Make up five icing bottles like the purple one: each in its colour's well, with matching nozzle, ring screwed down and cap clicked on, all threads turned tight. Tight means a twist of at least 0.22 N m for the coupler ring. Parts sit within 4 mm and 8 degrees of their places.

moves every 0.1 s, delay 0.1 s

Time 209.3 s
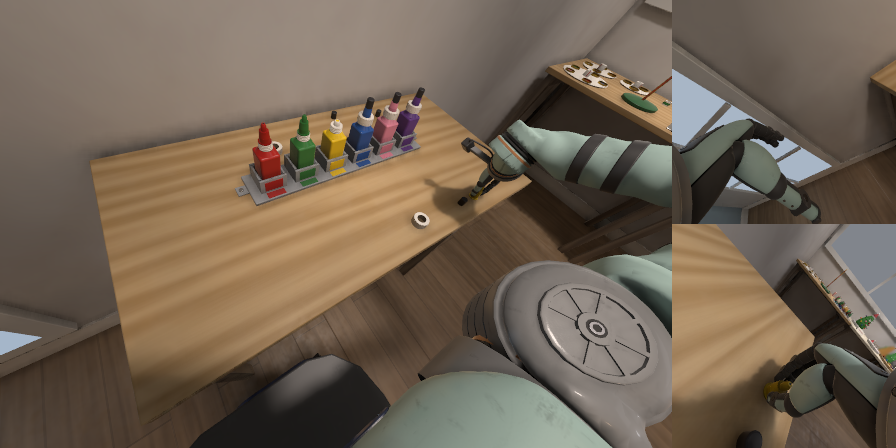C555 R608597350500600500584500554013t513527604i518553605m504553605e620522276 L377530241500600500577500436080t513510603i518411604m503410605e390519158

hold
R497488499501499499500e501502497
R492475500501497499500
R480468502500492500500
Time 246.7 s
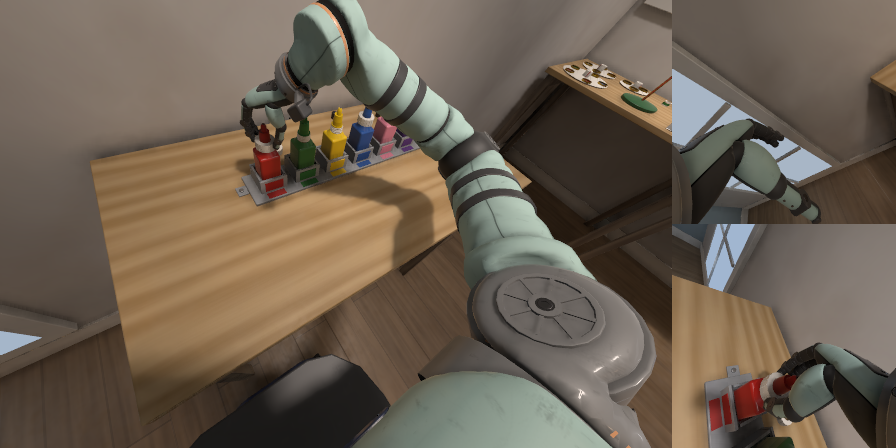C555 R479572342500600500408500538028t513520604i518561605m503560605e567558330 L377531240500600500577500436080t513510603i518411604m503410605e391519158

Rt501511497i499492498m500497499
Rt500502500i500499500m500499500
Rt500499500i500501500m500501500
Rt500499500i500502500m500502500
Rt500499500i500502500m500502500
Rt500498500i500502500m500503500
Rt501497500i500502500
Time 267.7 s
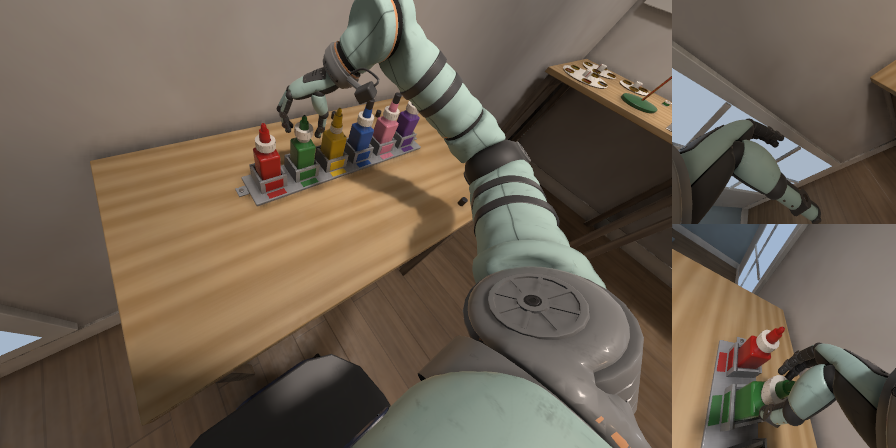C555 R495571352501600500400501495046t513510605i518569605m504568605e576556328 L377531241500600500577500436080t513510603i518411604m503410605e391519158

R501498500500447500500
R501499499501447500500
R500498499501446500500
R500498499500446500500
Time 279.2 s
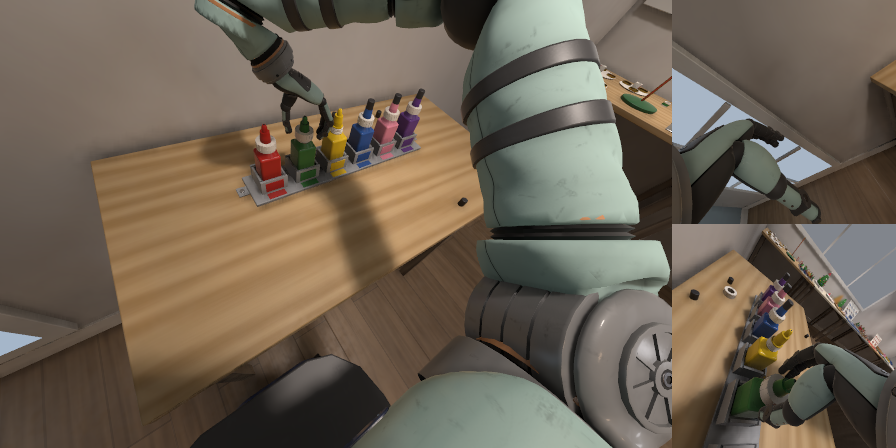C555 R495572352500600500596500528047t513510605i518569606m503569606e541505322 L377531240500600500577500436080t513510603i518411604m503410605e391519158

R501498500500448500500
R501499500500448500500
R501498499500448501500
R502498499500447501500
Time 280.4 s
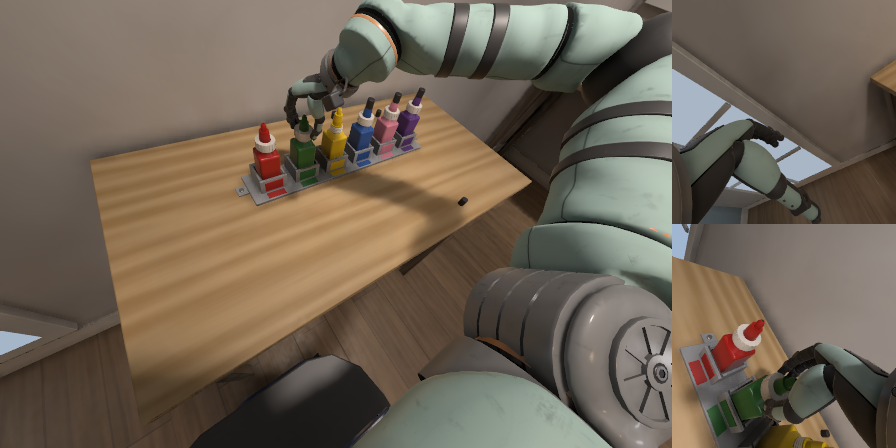C555 R495571352501600501417500555036t513516604i518565605m503565605e585515318 L377530240500600500577500436080t513510603i518411604m503410605e391519158

R501499500500500500500t500499500i500500501m500500501
Rt500505500i500494500m500494500
Ri500489500m500490500
Rt500505500i500494500m500494500
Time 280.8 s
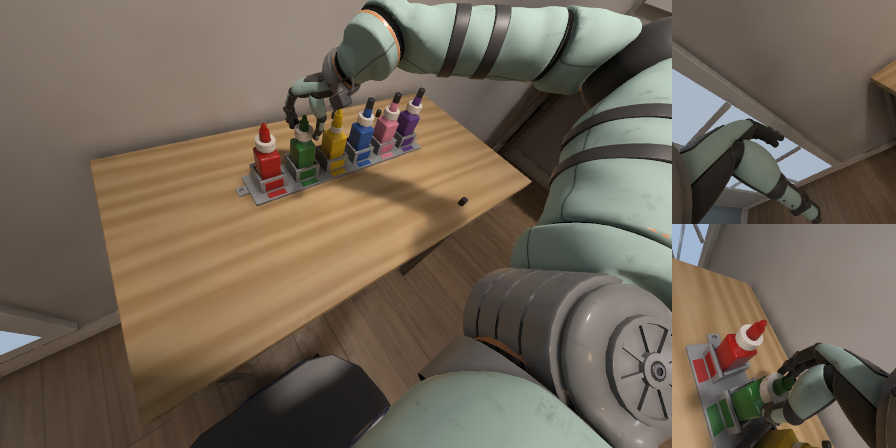C555 R495571352500600501416500554035t513515604i518563605m503563605e585515318 L377530240500600500577500436080t513510603i518411604m503410605e391519158

Rt500499500i500501500m500495500
Rt501507499i500496499m500500499
Rt501515497i499490497m500497498
Rt501514497i499490498
Rt501513497i499490498m500496499
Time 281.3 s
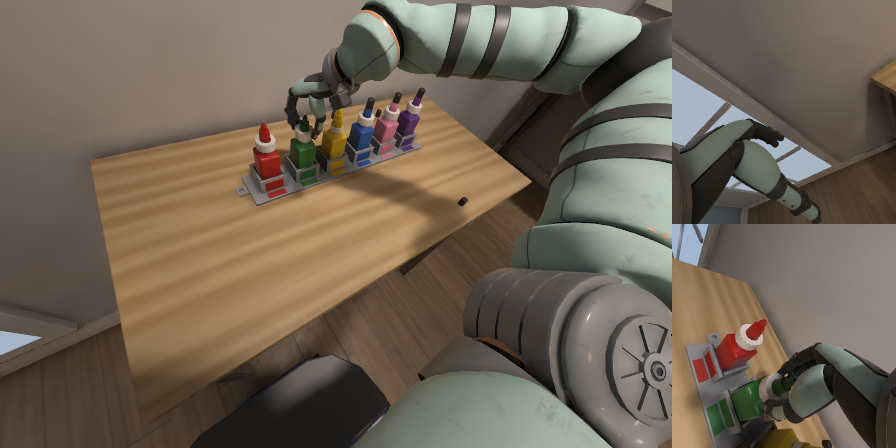C555 R496571352500600500416500554029t512518604i518560605m503558605e585515318 L377530240500600500577500436080t513510603i518411604m503410605e391519158

R501498499500514500500
R501499499500536500500t501513497i500489498
R500499498500549500500e475485506
R499498498500553500500t502515497i500487497m501495499
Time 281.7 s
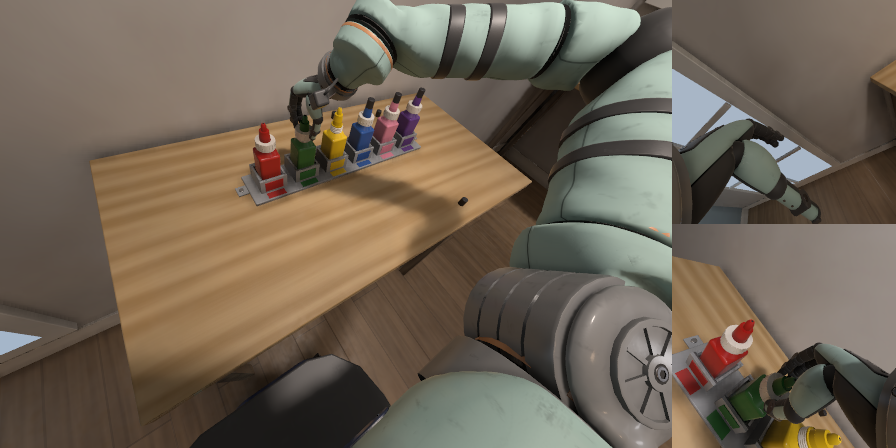C555 R495572352500600500448501586028t511519604i518561605m503559605e580512319 L377530240500600500577500436080t513510603i518411604m503410605e391519158

R500498499501554500500t503517496m501494498
R500499499501554500500t504518495i499486496
R500498499500554499500
R500498499500554499500
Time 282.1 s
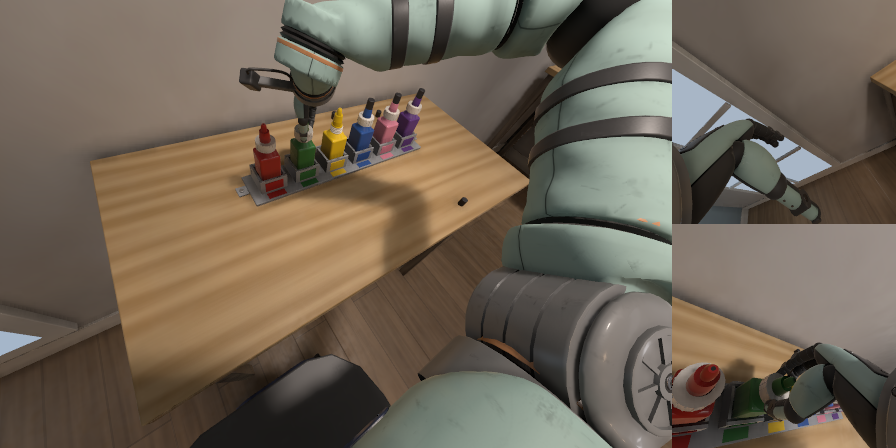C555 R495572353500600500527500596028t511518604i518560605m504558605e561506322 L377531241500600500577500436080t513510603i518411604m503410605e391519158

R500498499501554499500
R501498498500553500500
R501499499500553500500
R501499499500554499500
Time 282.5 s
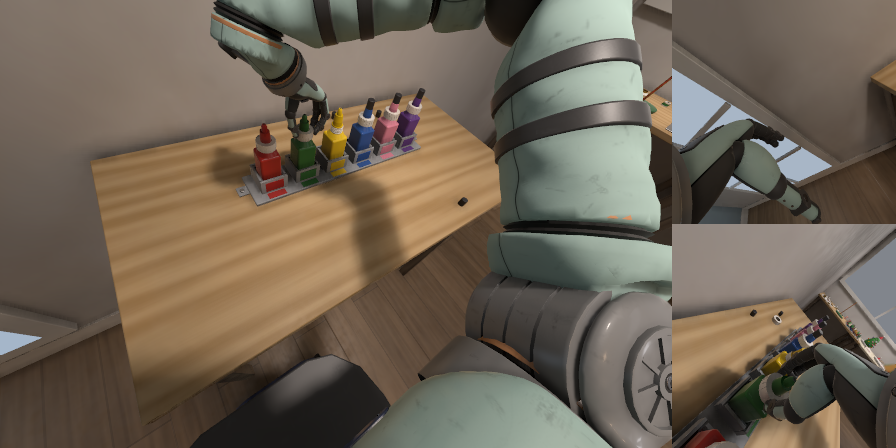C555 R496572353500600500589500546028t512518604i518560605m504558605e543506323 L377531240500600500577500436080t513510603i518411604m503410605e391519158

R500498499500553500500
R501499499500553500500
R501499500500553500500
R501499500500552500500
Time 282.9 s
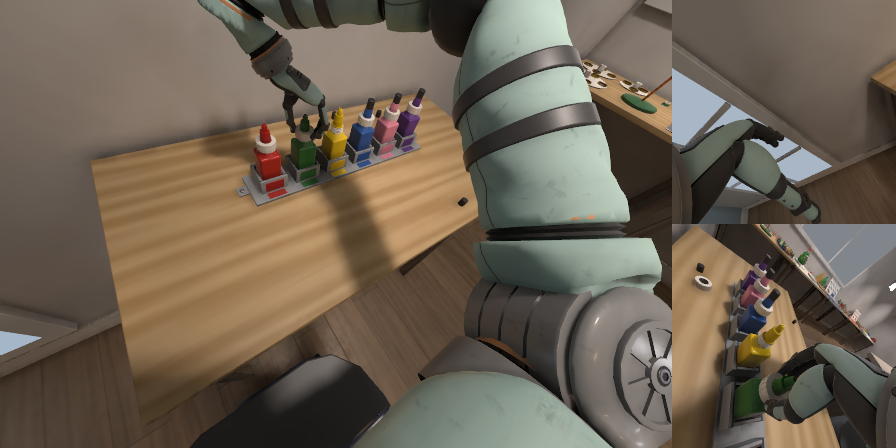C555 R495572352501600500594500466028t512518604i518560605m504558605e534512324 L377531240500600500577500436080t513510603i518411604m503410605e391519157

R502499499500552501500
R502499499501552501500
R502499500501552500500e518521511
R502499500500553500500
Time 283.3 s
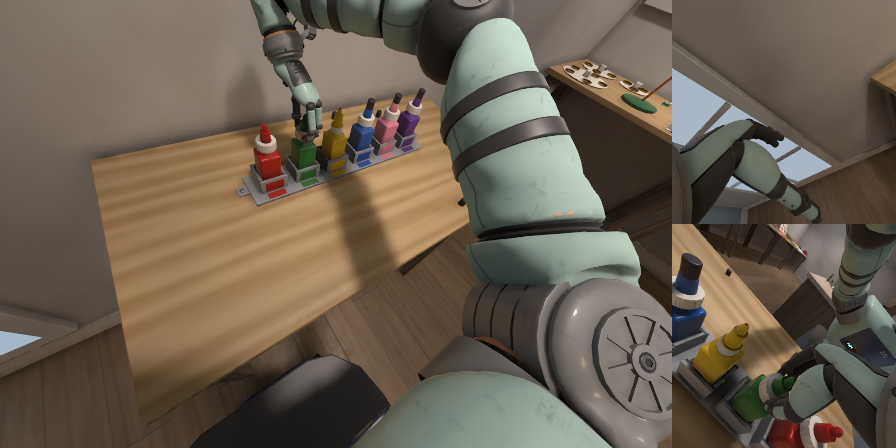C555 R495572352500600501550500413028t512518604i518560605m504558605e537518327 L377531240500600500577500436080t513510603i518411604m503410605e391519157

R502499499500553501500t505518496
R503499499501553501500
R503499499501553501500
R502499499501553501500
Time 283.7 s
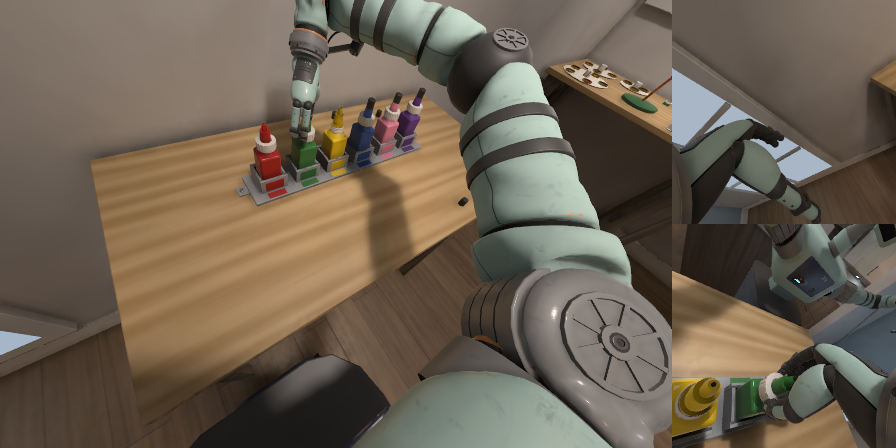C555 R496572352502600500462501408028t513518604i518560605m504557604e559529331 L377530240500600500577500436080t513510603i518411604m503410605e391519157

R501499500501554501500
R501499500501554502500
R502499499501553502500
R501498499501553501500t502519495m500496500
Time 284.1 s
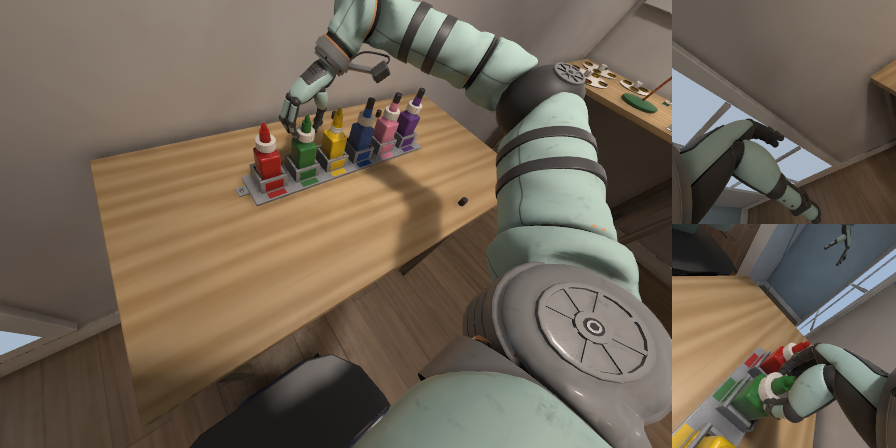C555 R496572353501600500406501465028t514518604i518560605m504557604e579531326 L377530240500600500577500436080t513510603i518411604m503410605e391519157

R500498498501541501500
R500498498501523502500
R501498499501511501500
R501498498501508500500
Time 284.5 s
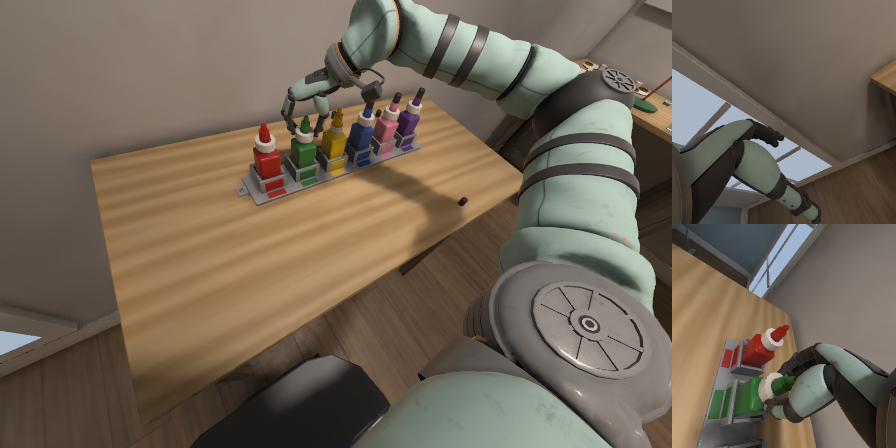C555 R495572353500600499400500508028t513518604i518560605m504558605e585529322 L377530240500600500577500436080t513510603i518411604m503410605e391519158

R501498498501508500500
R501498499501508500500
R501498499500508500500
R500498498500508500500
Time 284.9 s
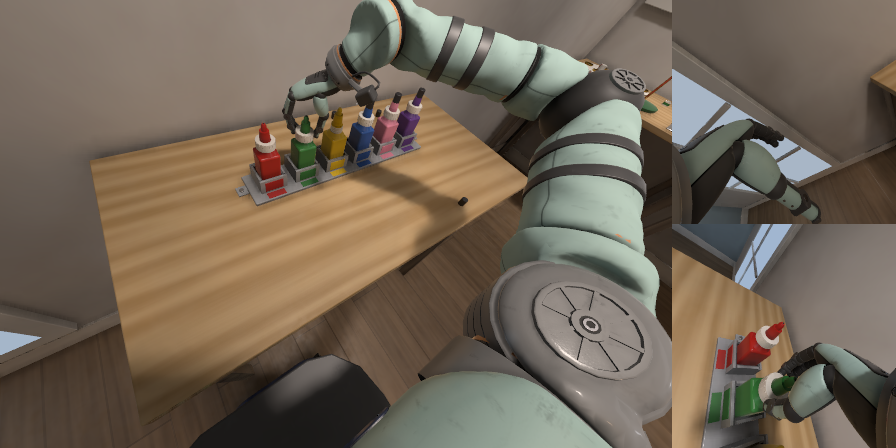C555 R496572352500600500402500519028t513518604i518560605m504558605e586528322 L377530240500600500577500436080t513510603i518411604m503410605e391519158

R500498499501509500500
R501498499500509500500
R499498497500507499500e498506503
R496499496501506499500e495529509 Le497503504
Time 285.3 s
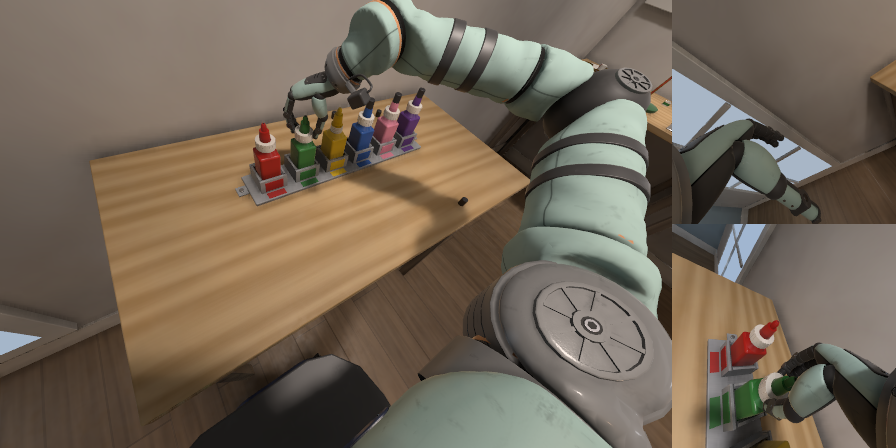C555 R495572352501600500405500532028t513518604i518560605m503558605e587528321 L377530240500600500577500436080t513510603i518411604m503410605e391519158

R500498499500507500500e497547509
R505498502499506501500e500534504
R504499501500503501500e500513501
Re499504501
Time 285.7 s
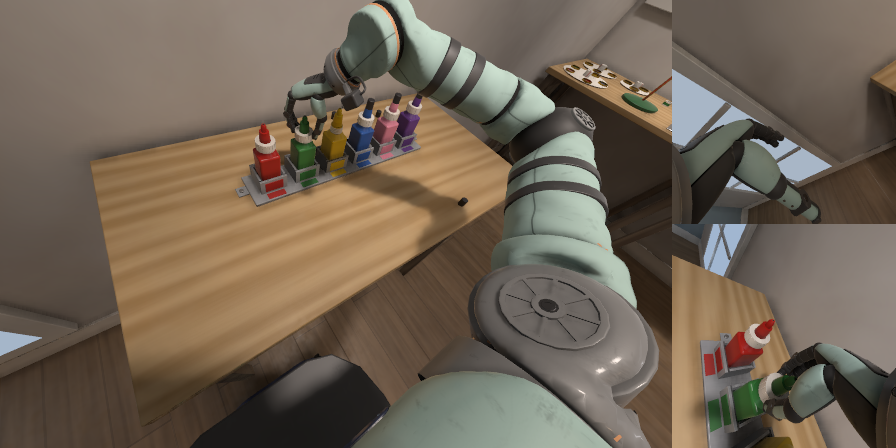C555 R495572352500600500408500539028t512518604i518560605m503558605e586541323 L377531240500600500577500436080t513510603i518411604m503410605e390519157

hold
hold
hold
Rt503514497i499491498m500497499
Rt501504500i500497500m500499500
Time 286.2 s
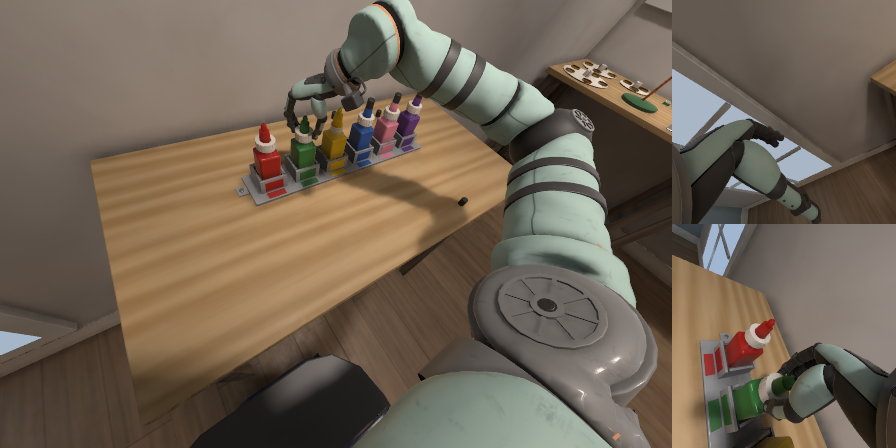C555 R495572352500600500408500539028t512518604i518560605m503558605e587542323 L377530240500600500577500436080t513510603i518411604m503410605e391519158

Rt500499500i500501500m500501500
Rt500499500i500501500m500501500
Rt500498500i500502500m500502500
Rt500498500i500502500m500503500
Rt500496500i500504500m500507500
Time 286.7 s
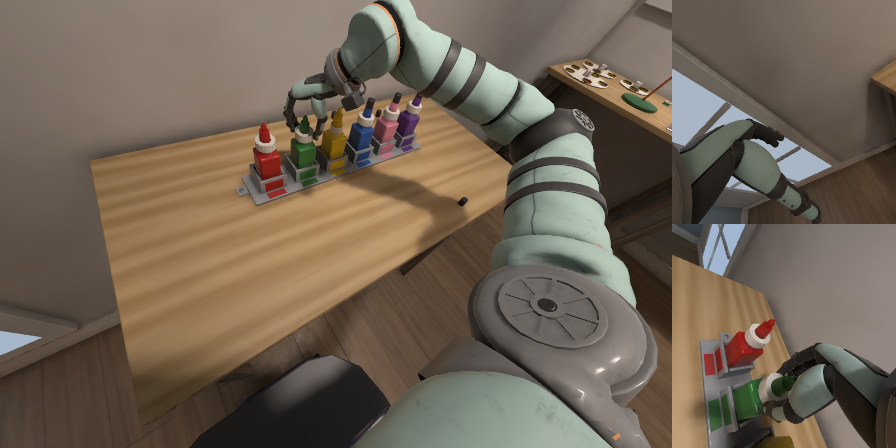C555 R495572352500600500408500539033t512515605i518562605m503560606e587542324 L377530240500600500577500436080t513510603i518411604m503410605e391519158

Rt500498500m500505500
hold
Ri499500500
R501498499500495500500t501498500i500502500m500503500
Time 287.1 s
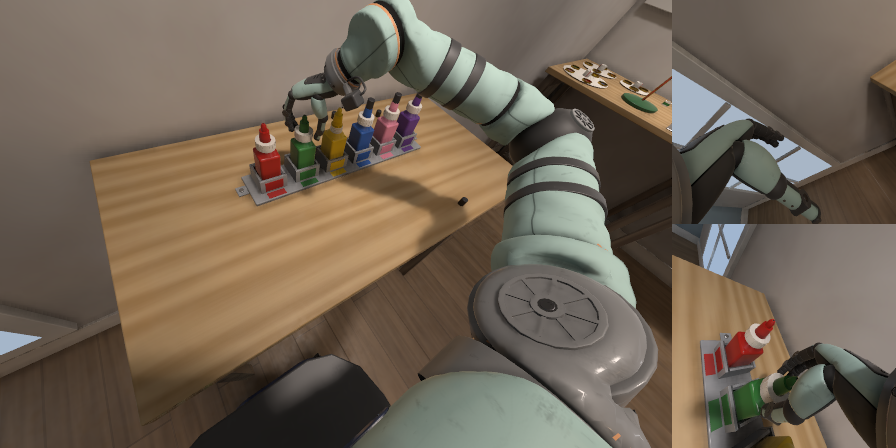C555 R495572352500600500408500539040t512513605i518566605m503565606e587542324 L377531240500600500577500436080t513510603i518411604m503410605e391519158

R501499499500476499500t501496500i500503500m500504500
R501499499500456499500
R500499500500448500500t500498500i500502500
R500499500500447500500
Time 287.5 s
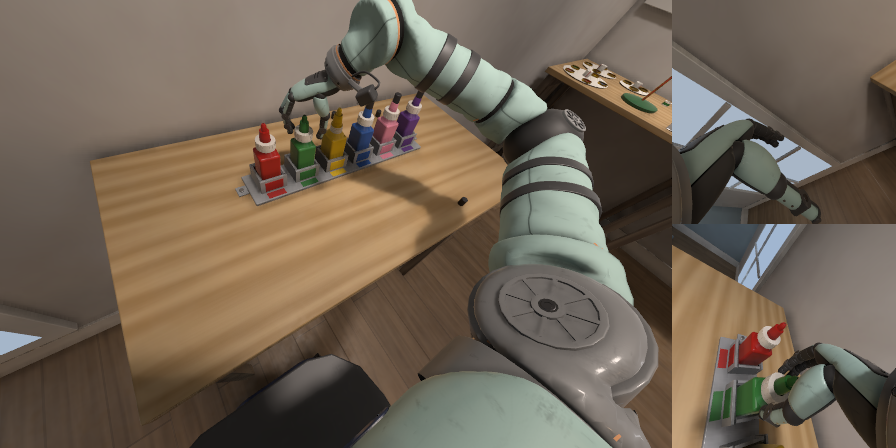C555 R496572352501600500400501495046t513510605i518568605m503569606e581544326 L377530241500600500577500436080t513510603i518411604m503410605e390519158

R500498500500446500500
R500498499500446500500
R501498498500447500500
R501498499501446500500
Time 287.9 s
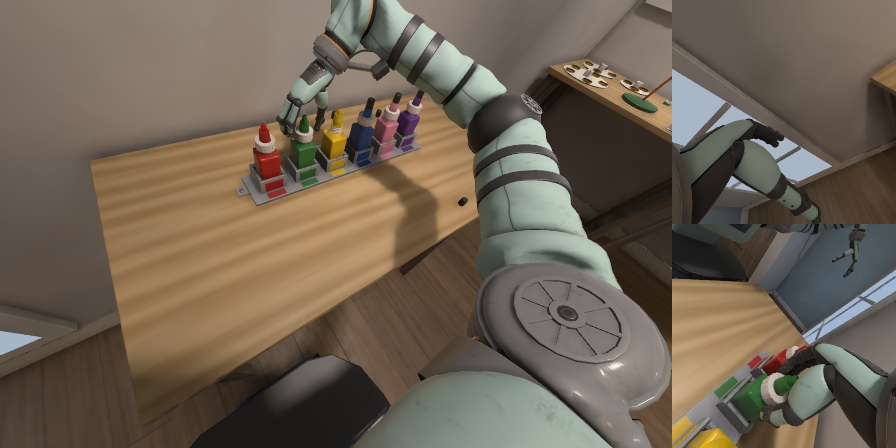C555 R496572352500600500435500424047t513510605i518569605m503569606e564540331 L377530240500600500577500436080t513510603i518411604m503410605e391519158

R500499499501446500500
R500499499501447499500
R501498499501447499500
R501498499501447499500e457464488
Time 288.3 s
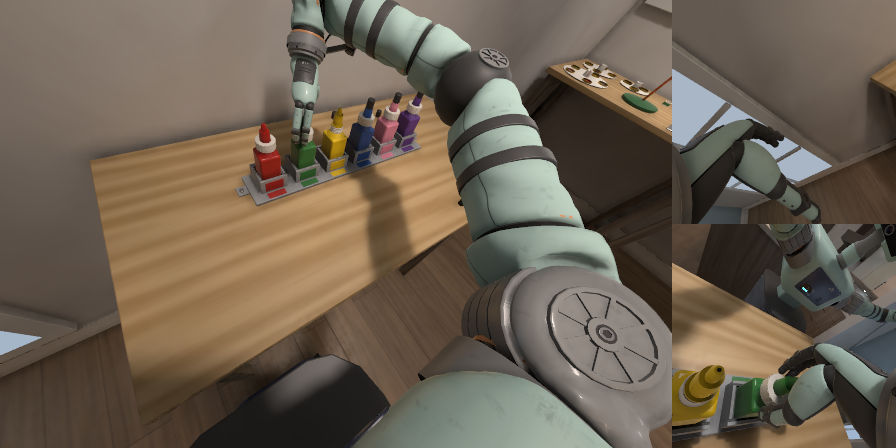C555 R495572352499600499511499401047t513510605i518569605m503569606e545527331 L377531240500600500577500436080t513510603i518411604m503410605e391519157

R501498499502446499500e461462484
R502498500502446499500
R503498500501446499500
R503500499500446499500
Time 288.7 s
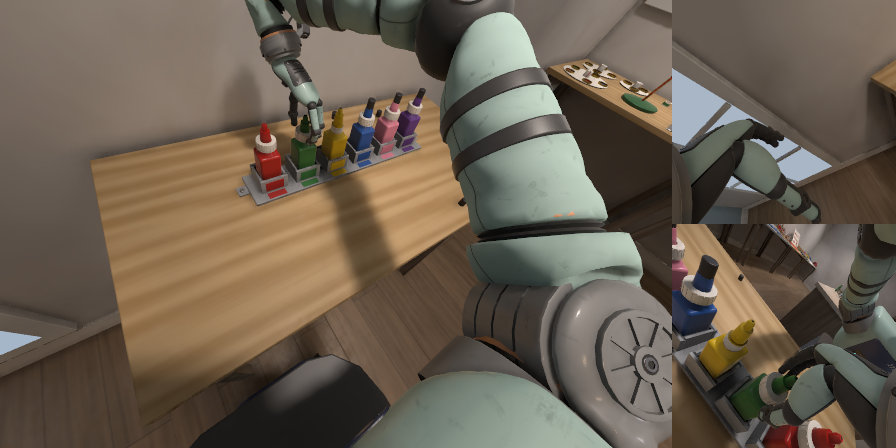C555 R495572353500600500580500440047t513510605i518569605m503569606e534514325 L377531240500600500577500436080t513510603i518411604m503410605e391519158

R503499499500446500500
R502499500501447500500
R502499500501447500500e519491499
R501498499500447500500
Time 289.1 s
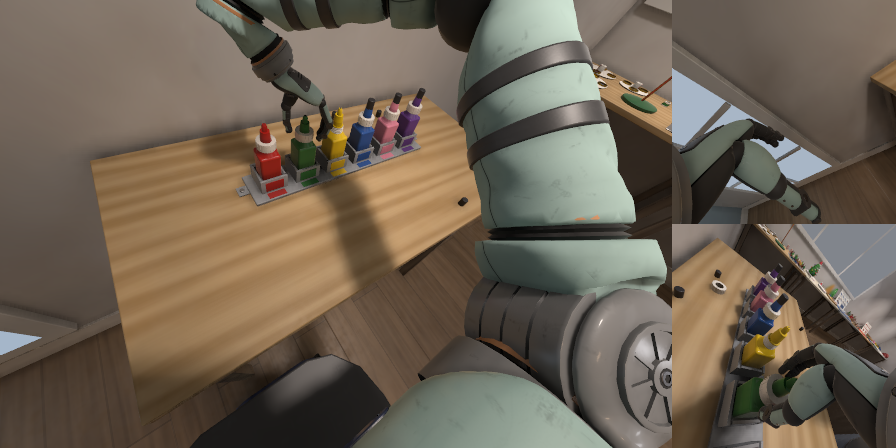C555 R495572352500600500598500518047t513510605i518569605m503569606e540507323 L377531240500600500577500436080t513510603i518411604m503410605e391519158

R501498499500448500500
R501498499500448500500
R502499499500448500500
R502499500499448501500
